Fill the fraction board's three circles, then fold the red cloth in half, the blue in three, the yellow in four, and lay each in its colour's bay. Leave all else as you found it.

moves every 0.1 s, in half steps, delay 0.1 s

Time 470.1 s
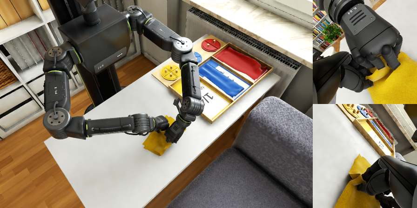C555 R496725372506600496572498570000t511528605i518540605m506541607r491536547l482535543e405671351 L507725359494600504572502569000t513473605i522461605m505462605r492464547l482465543e522673445

R501472504 L496472501
R501474504 L498472502
R501474504 L498474500
R501474504 L498474500
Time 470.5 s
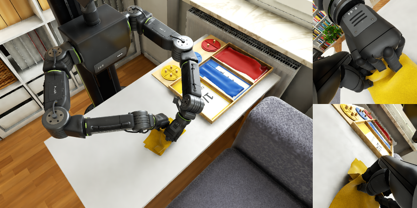C555 R496722372506600496572498570000t511528605i518540605m506540607r491536547l482535543e405670350 L506721359494600504572502570000t513473605i522461605m505462605r492464547l482465543e523671446

R501476504 L496476499
R502480502 L498480502
R502486502 L498486502
R500490502
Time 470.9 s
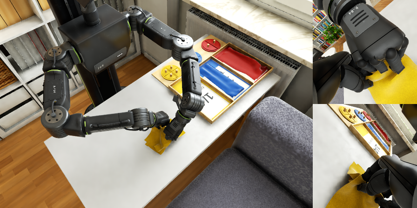C555 R496718372506600496572498570000t511528605i518540605m506540607r491536547l482535543e405668350 L506717359493600504572502570000t513473605i522461605m505462605r492464547l482465543e522670445

hold
hold
hold
hold
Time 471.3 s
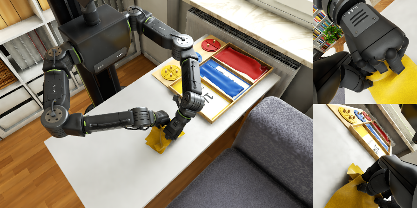C555 R497717372506600496572498570000t511528605i518540605m506540607r491536547l482535543e405668350 L506717359493600504572502570000t513473605i522461605m505462605r492464547l482465543e522669445

hold
R500494502 L499494504
R500490502 L499488504
R500478502 L500476502
R500470502 L498468502
R500460502e502478498 L498460502
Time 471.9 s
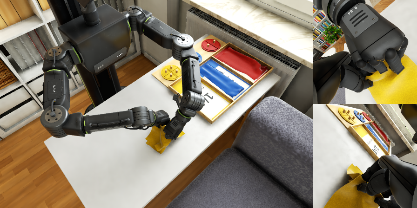C555 R497715372506600496572498570000t511528605i518540605m506540607r491536547l482535543e405667350 L506715359494600504572502569000t513473605i522461605m505462605r492464547l482465543e523669445

R500456502 L498458502e498474498
R498454502 L499454504
R500454502 L499454504
R498454502 L499454504
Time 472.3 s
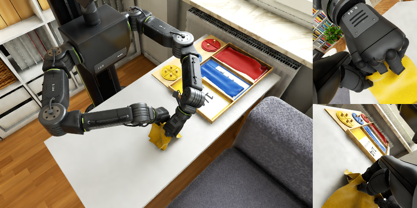C555 R497709372506600496572498570000t511528605i518540605m506540606r491536547l482535543e405664350 L506709359494600504572502570000t513473605i522461605m505462605r492464547l482465543e523665445

R500454502 L500454502
R500454502 L500454502
R500454502i499493497 L500452502
R497454504 L498454502
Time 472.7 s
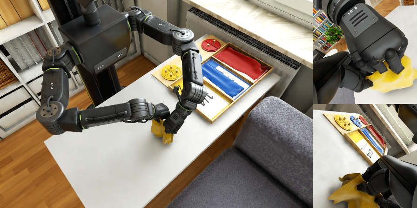C555 R497703372506600496572498570000t511528605i518540605m506540606r491536547l482535543e405661350 L506702359494600504572502570000t513473605i522461605m505462605r492464547l482465543e523662445

R497454504 L498454502
R497456504i498494497 L497454504
R500458502i498494497 L499456504
R500464502i498494497e504480503 L499464504
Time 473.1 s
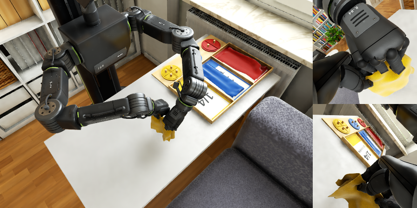C555 R496696372506600496572498570000t512528605i519540605m506540606r491536547l482535543e405658350 L506696359494600504572502569000t513473605i522461605m505462605r492464547l482465543e522658445

R500474502 L500474502
R500484502 L500484502
hold
R500496502
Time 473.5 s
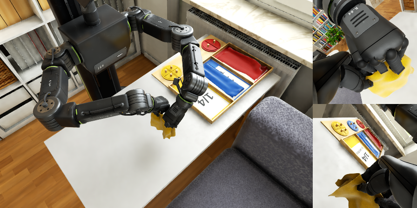C555 R496691372506600496572498570000t512528605i519540605m506540606r491536547l482535543e406656351 L506691359493600504572502570000t513473605i522461605m505462605r492464547l482465543e522656445

hold
hold
hold
hold
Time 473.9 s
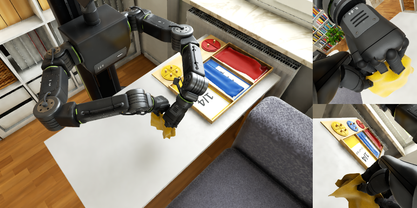C555 R497691372506600496572498570000t512528605i519540605m506540606r491536547l482535543e406655351 L506691359493600504572502570000t513473605i522461605m505462605r492464547l482465543e522656445

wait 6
B500501500
B504508500
B510520500
B516534500
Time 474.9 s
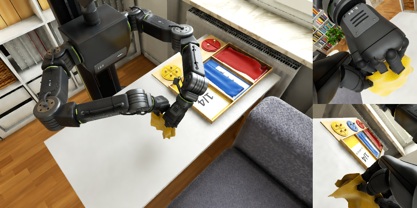C555 R497691373506600497572498570000t512528605i519540605m506540606r491536547l482535543e407655351 L506691359494600504572502570000t513473605i522461605m505462605r492464547l482465543e523656445

B521545500
B525552500
B526554501
B524551501
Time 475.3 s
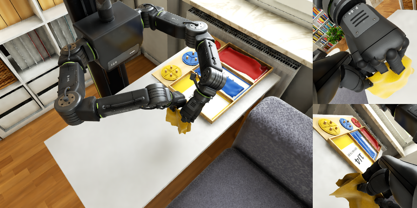C555 R516691379506600496572498570000t512528605i519540605m506540606r491536547l482535543e425655357 L525691365493600504572502570000t513473605i522461605m505462605r492464547l482465543e541656451

Ri498494497 B520544500
B515532500
B508517500
hold
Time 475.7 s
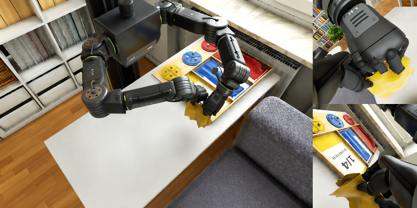C555 R536691385506600496572499570000t511528605i519540605m506540606r491536547l482535543e444655363 L545691371493600503572503570000t513473605i522461605m505462605r492464547l482465543e560656457

hold
hold
hold
R504500503500500500500
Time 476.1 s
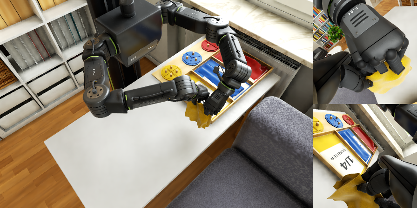C555 R535691385506600496572498570000t511528605i518540605m506540606r491536547l482535543e445655363 L545690371494600504572502570000t513473605i522461605m505462605r492464547l482465543e561656458

hold
hold
hold
hold
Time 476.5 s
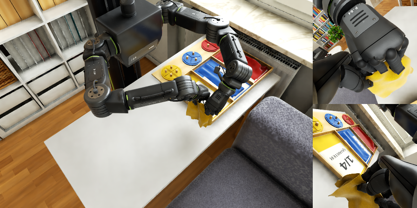C555 R536691385506600497572498570000t511528605i518540605m506540606r491536547l482535543e445655363 L545691371493600504572502570000t513473605i522461605m505462605r492464547l482465543e561656458

Ri499493497
hold
hold
Ri498494497
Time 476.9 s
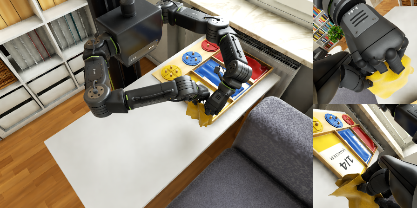C555 R536691385506600497572498570000t512528605i519540605m506540606r491536547l482535543e445655363 L545691371493600504572502570000t513473605i522461605m505462605r492464547l482465543e561656458

hold
R499498508 L497498508
R498500514i498494497 L495500515
R493500527500502500500i498494497 L493500527500502500500
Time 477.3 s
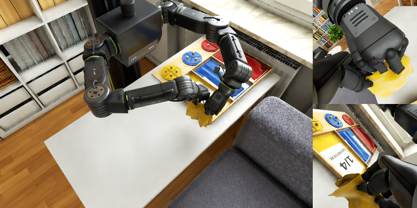C555 R536691385506600497572498570000t512528605i519540605m506540606r491536547l482535543e445655363 L545691371493600504572502570000t513473605i522461605m505462605r492464547l482465543e561656458

R491500541 L491500541
R489500553500504500500 L487500550500504500500
R487500561500504500500 L484500558500504500500
R484500564500504500500 L483500562500504500500
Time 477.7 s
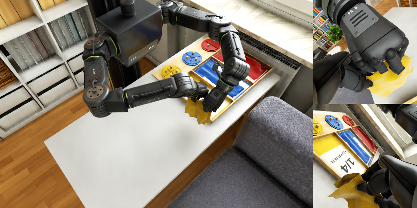C555 R535691390506600496572498569000t511528605i519540605m506540606r491536547l482535543e444655363 L544691376494600504572502569000t513473605i522461605m505462605r492464547l482465543e565656462

R484500564500504500500 L482502564500504500500
R486500565500504500500 L485502562500506500500e530498548
R489502563500504500500 L485502560
R491504559e509486504 L489504559
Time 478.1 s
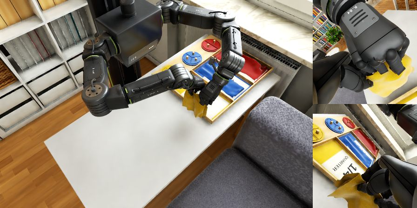C555 R533691399506600496574498567000t511528605i519540605m506540606r491536547l482535543e444653363 L542691385494600503574502567000t513473605i522461605m505462605r492464547l482465543e571656471

R496508556e517484507 L496508556
R503510551e523486508 L503510551502502500500
R508514546e523496506 L508514546
R509518538 L509518538502502502500
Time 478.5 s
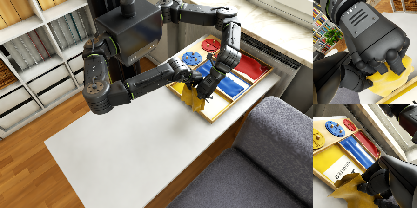C555 R532692408506600496575498566000t511528605i519540605m506540606r491536547l482535543e446651364 L541692393495600503575502566000t513473605i522461605m505462605r492464547l482465543e575656478

R510522532 L510522532500500502500
R512526526500500502500 L512526526
R513530521 L513528521497500504500
R513532517 L513530519
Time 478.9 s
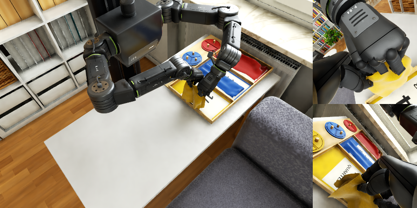C555 R534696413506600496575498566000t511528605i519540605m506540606r491536547l482535543e449651365 L543696399494600503575502566000t513473605i522461605m505462605r492464547l482465543e577658483

R512532514498502502500 L513532517497500504500
R513530517 L514530515497500504500
R513528517498500502500 L513528517495500503500
R515526517498500502500 L515526517495500505500
